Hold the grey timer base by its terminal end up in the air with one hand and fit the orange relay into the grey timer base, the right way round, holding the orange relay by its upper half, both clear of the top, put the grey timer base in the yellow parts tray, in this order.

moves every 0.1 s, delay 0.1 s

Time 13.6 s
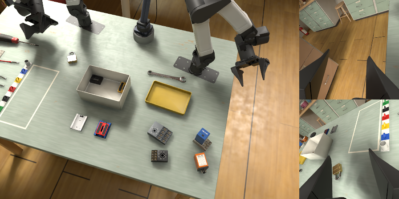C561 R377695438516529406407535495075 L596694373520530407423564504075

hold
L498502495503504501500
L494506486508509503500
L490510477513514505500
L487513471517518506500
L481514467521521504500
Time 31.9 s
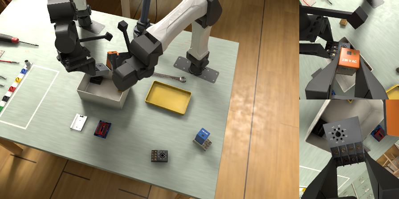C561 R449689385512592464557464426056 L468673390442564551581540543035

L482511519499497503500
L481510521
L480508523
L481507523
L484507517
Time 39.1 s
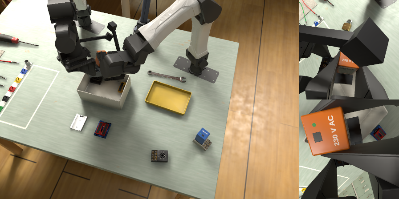C561 R449689385512592464557464426056 L456685398438562548579546541035

hold
L499514489
hold
L499514489492495495500
L499517488487492491500
R511495513 L498519488481490487500
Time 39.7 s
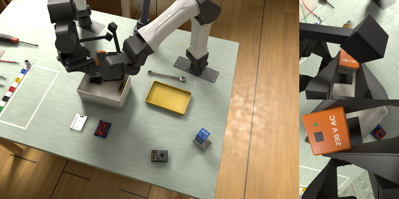C561 R449689385512592464557464426056 L456685398439564546579546541035

L499519487482490488500
L500518486487493491500
L501517485497498497500
L502516484504502502500
L502516485504502501500
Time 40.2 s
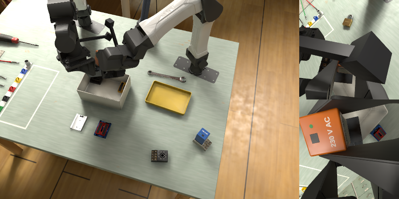C561 R449689385511592464557464426056 L455685398439567544579545541035

R513495512504497492500 L501517487497499497500
L500518488487492490500
L499518488480488486500
L499519488480488487500
L500518486486492491500
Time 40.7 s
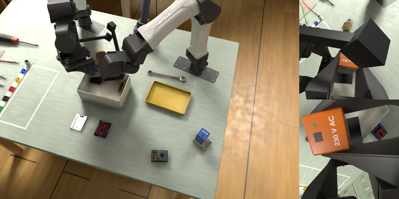C561 R449689385512592463557464426056 L455685399440569540579545541035

L501516485496498497500
L502515484504502502500
L502515485504502501500
L501517486
L500518488487492491500
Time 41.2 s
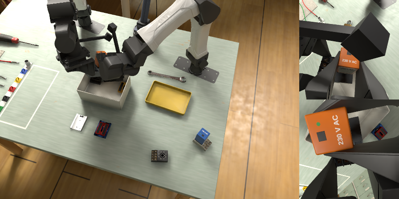C561 R448689385510593464556465425056 L455685398438560550579547540035

R515494512 L501519488479487486500
L501519487479487486500
L501518486486491490500
L501516485497498496500
L501515484504502501500
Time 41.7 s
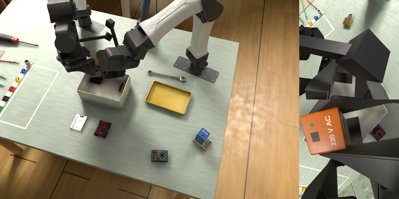C561 R449689385512592463557464427056 L455686398439568541579546541035

L501515485504502501500
L501517487
L500518489487492491500
L499519490479487486500
L500519488480488486500
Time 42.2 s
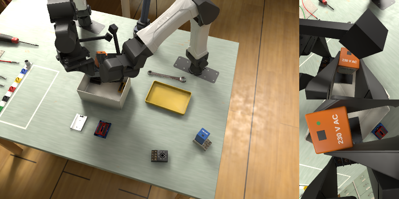C561 R449689385511593464557464426056 L455686399439566543579547540035

L501518486487492490500
L501517485497498497500
L502516484504502501500
L502516485504502501500
L501517486497499497500
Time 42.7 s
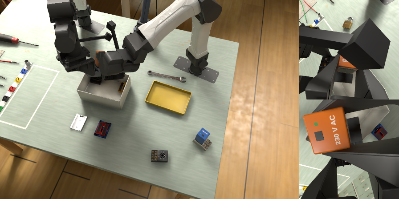C561 R448689385510593464557465426056 L455685398438561550578548540035

L501518488487492490500
L500519489480487486500
L500520488480487486500
L501518486486491490500
L501517484496498496500
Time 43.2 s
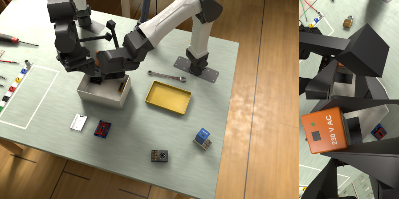C561 R449689385512592464558464427056 L455686399439569539579547540035

L501516483504502501500
L502516485504502501500
L501517487497498497500
L500518488487492490500
L500519488480487486500
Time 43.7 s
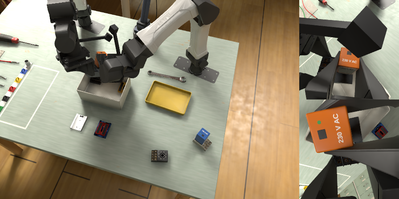C561 R448689385510593464557465425056 L455685398438560550578548539035

L500518487480487486500
L501517486486491490500
L501516485496498496500
L501515484503502501500
L501515485503501501500
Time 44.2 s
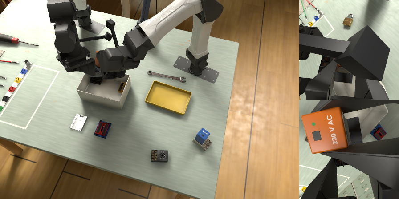C561 R449689385511592464557464426056 L455686398439567543579547540035

L501516486497498497500
L500517488489493492500
L500517488483489488500
L500518488483489488500
L500517487488492491500
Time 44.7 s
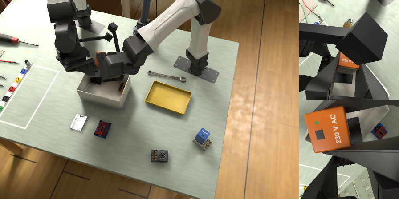C561 R449689385511592463557464426056 L455686398439567542579548539035

L501516486493496495500
R512496512 L501515486496498497500
R508498508503498496500 L501509490498499499500
R504499503502499498500 L500502495500500500500
R500500500500500500500 L500497501502500500500
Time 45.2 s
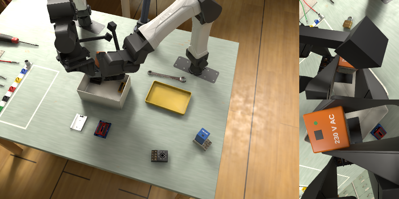C561 R449689384511592463557464426056 L456686398438565544579548539035

R498501498499501501500 L500494504504501501500
R500501499500500500500 L500497503502500500500
R503499501501499499500 L500500500500499499500
R504499502 L500501498
hold
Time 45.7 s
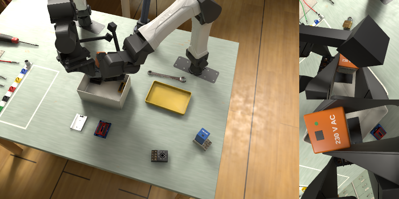C561 R449689384511593464557464426056 L456685398439565545579547540035

hold
R507497507502498496500 L500508494495497498500
R512495512503497493500 L500515490490495496500
R515493512503497492500 L499518489486493494500
R516491509502498491500 L498518488484491492500
R516491508 L498518487485492492500
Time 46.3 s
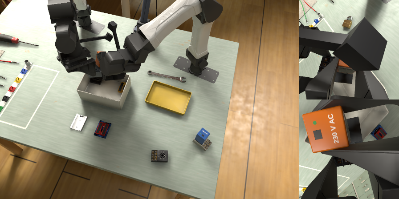C561 R449689385512592464557464427056 L456686399438568539578548539035

R516492507502498491500 L499517486487493492500
hold
hold
hold
R513495513505498493500 L500516482497498498500
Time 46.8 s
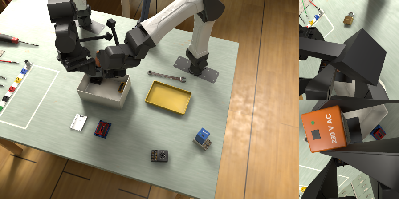C561 R449688385512592463558463427056 L455686399439570537579548539035

R510498519508497494500 L500515480502501501500
R511498520508496494500 L501515483501501501500
R513496518507496493500
R517493511503496491500 L499517487488493492500
R519489506501497489500 L498518490483490489500
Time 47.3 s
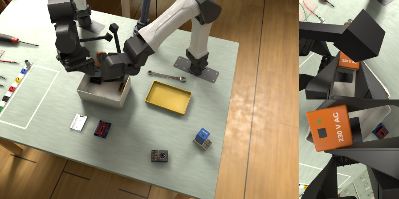C561 R448689385510593465557466425056 L456686398437563546578550538035

R519489505501497488500 L498518490483490489500
R518490507 L499516488488493492500
R515494513504496491500 L500515485496497497500
R512498519507496493500 L501514482500500500500
R512498520507496494500 L501514482500500500500
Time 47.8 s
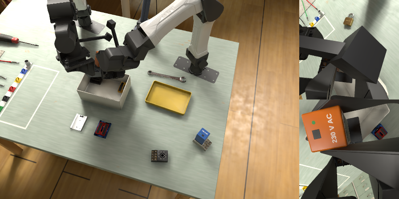C561 R448689385510593464558465426056 L455686398438565543578549539035

R512497519507496493500 L501515483496498498500
R512496518507495493500
hold
hold
hold
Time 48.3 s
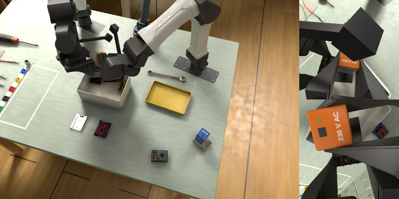C561 R448689385510593465557466425056 L456686397437562547578550538035

R515493512503495491500 L499515489488492493500
R517490505500496490500 L498515492483490491500
R517491505500497490500 L498515492484490490500
R515492507501497491500 L499514490489493493500
R513495513504497493500 L501512488497498498500
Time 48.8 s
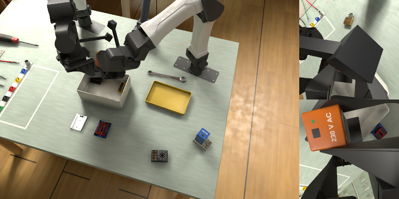C561 R449689385511592463557464426056 L455687399438569538578550537035

R510498518507496494500 L501511485502501501500
R510498519507496495500 L501511485502501501500
R511497517506496494500 L500513486497498498500
R514494510503497492500 L499515489489493493500
R517491505501497490500 L499515491484490490500
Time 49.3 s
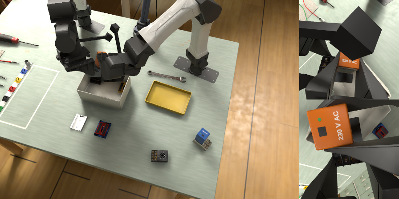C561 R448689385510593464557465426056 L456686398437563545577551537035

R517491504501497490500 L499515491484490490500
R515491506 L499515489489493493500
R512495512504496493500 L500514487497498497500
R510499517507496494500 L502513484502501501500
R510500517507496494500 L502512484501501500500
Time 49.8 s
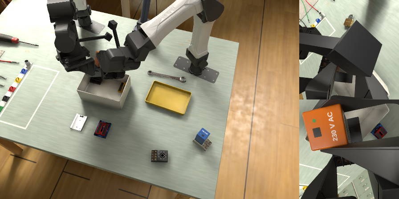C561 R448689385510593464558465426056 L456686398436563545577551538035

R511498515 L501513486
R514495510503497492500 L499515490489493493500
R517492505501497491500 L499516492484490490500
R517491504501497491500 L499516492484491491500
R516491506 L499514489
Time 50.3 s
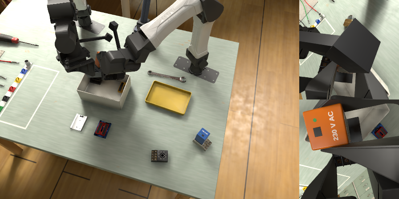C561 R449689384511592464557464426056 L455687398437568537578551537035

R513494512504497493500 L500513487497498498500
R510498518507496494500 L501512485502501501500
R510498519507496494500 L501512485501501500500
R511498518 L500513485497499498500
hold
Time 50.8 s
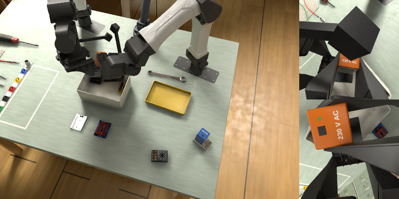C561 R448689385510593464557465425056 L456687397437562547577552537035

hold
hold
R517492514504495491500 L499516487487491492500
R521489510503495488500 L499518487481488488500
R522489511503495488500 L499520485481488488500
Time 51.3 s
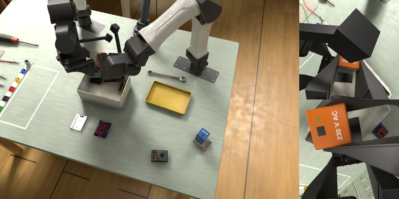C561 R449689385511593464557464426056 L456687398437566541578551537035

R521490514504495488500 L499520483
R518493520507495490500 L500519482493496495500
R516496524509495491500 L500519480498499498500
R516496525 L501519480498499498500
L500520481493496496500
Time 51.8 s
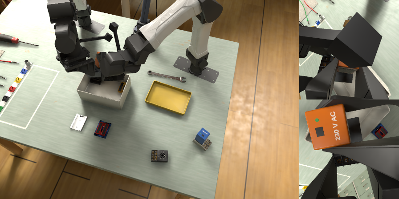C561 R448689385510593465557465426056 L456687398437563545578551537035

R520491517505495489500 L499521483485491491500
R521488512503495488500 L499521484480488489500
R521488512503496487500 L499521483481488489500
R521490514504496488500 L500521482486491491500
R519493519507495490500 L500520480493495495500
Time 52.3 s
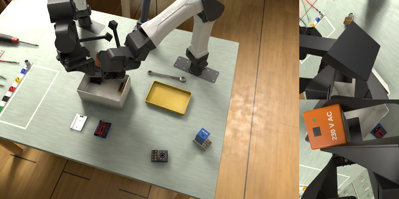C561 R449688385511592463557464426056 L456687398437569537578551536035

R517496523509495491500 L501519477498499498500
R517496524509495491500 L501519478498498498500
R518495522 L500520480493496495500
R521493517506494488500 L499522483486490490500
R523490512503495487500 L499522484481487487500
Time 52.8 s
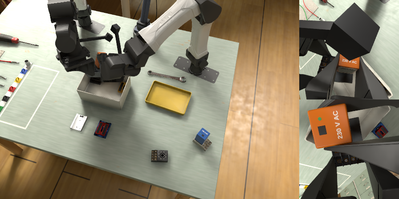C561 R449689385510593464557465426056 L456687398437565542577552536035

R523490511503495487500 L500522484481487488500
R521491513 L500521483486491491500
R518494519507495489500 L500520480493496495500
R515497523509495491500 L501519478498499498500
R516496523509495491500 L501519478497498498500
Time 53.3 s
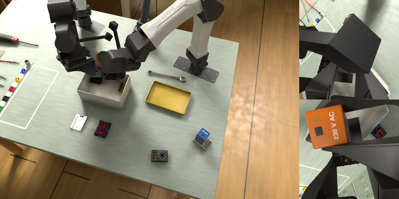C561 R449689385511593464558465426055 L456687398437565543577552536035

R516495522508495491500 L501519480493496496500
L500519481
hold
hold
R521492518506494488500 L498522481486490491500
R524489514504494487500 L498524480482488490500
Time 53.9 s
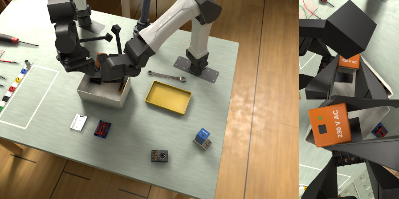C561 R449689385510593464556465425055 L456687397436562545577554535035

R524489514504495486500 L498525480481488490500
R523490516505495487500 L498523479485491491500
R521492522508494488500 L499522478492495494500
R519494527510493489500 L499521477497499497500
R520494527510493489500 L500522477497498497500
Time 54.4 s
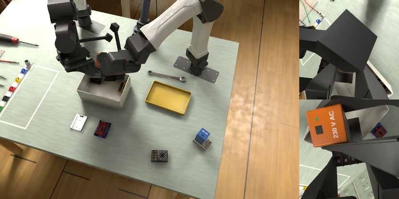C561 R448689385510593464557465425056 L456688397436564542577554534035

R521493524
R524490519506492487500 L499523481486489490500
R527488515504493486500 L499523482480486487500
R526488515504494486500 L499523482480486487500
L499522480485489490500
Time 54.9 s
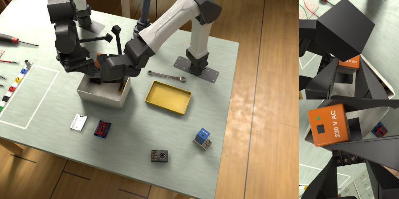C561 R449688384511592463556464426055 L456688397436565541577555533035

R520493521507494488500 L499522478491494494500
R517496526510494490500 L499522476496498497500
R517496526 L499522476496498497500
R519494524 L498523478492495495500
R523491520506493487500 L498523480486490491500
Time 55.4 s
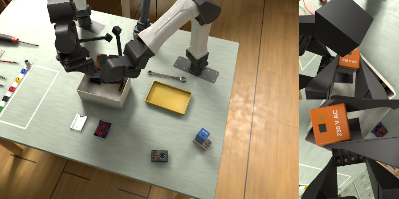C561 R448689385510593464556465425055 L456688397435560547576556533035

R525488515504493486500 L498523482481486488500
R525489515504494486500 L499522481480486488500
L499522480485489490500
R520493521508495489500 L499522478491494494500
R518495525510494490500 L499522476495497497500
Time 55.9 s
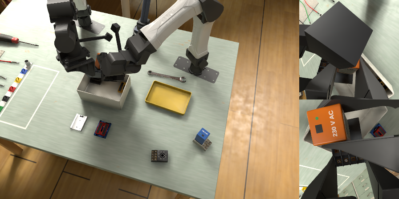C561 R449688385511592463557464426055 L456688397436565541576555533035

R518495526 L500522477495497497500
R519494524 L499523478491495494500
R521492520507494488500 L499523480487490490500
R524489516505494487500 L499522481483487488500
R524489516505494487500 L499522482483487488500
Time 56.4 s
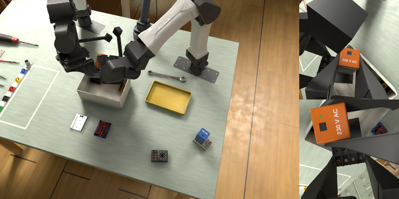C561 R449688384511592463556464426055 L456688397435563543576557532035

hold
R521494521507495489500 L499522479490493493500
R519496523509495490500 L499522478494495495500
R519495523 L499522478493495495500
R519494523508494489500 L499522479491494494500
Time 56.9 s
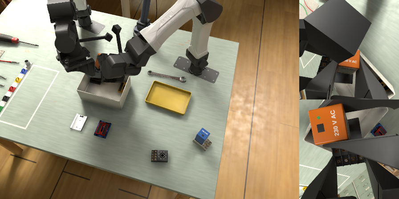C561 R449689385511593464557465425055 L456689397435562544576557533035

R521493521507494488500 L498522480488492492500
R521492519506494488500 L498520481487491491500
R515495512504495492500 L498512489492493494500
R507499505502497496500 L498502498497497497500
R502501500500499499500 L499496502501499499500
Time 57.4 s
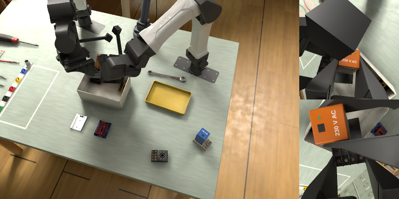C561 R448689384510592463557464426055 L456688397435563543576556532035

R499502496499500501500 L500493505503500501500
R500501497 L500495501
R503500500500499499500 L499498498500499500500
R503500500
L498498498500499500500
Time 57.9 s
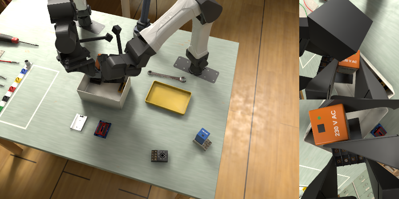C561 R449689384511593464556464426055 L456688398436563544577555533035

hold
hold
L498498499500499501513
hold
R501500500 L498499499
hold
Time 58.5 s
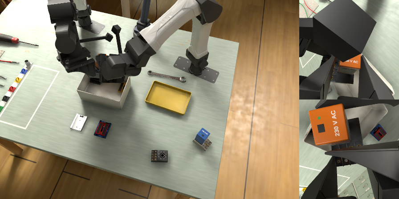C561 R449689384511593464557464426055 L456688398435563544576556533048

L504496495
L511491487
L519487475500498500500
L524487462500494500500
R503498500499495502500 L528490451500488500500
